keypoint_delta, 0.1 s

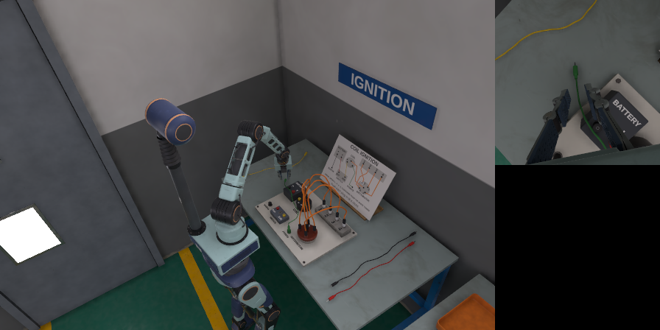R 28 1419 1532, 1 95 31, 100 -1 -2, 32. Base. Camera 1518, -9 65 76, 99 14 0

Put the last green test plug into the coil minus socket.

R498523523514486538513486526 B500500500
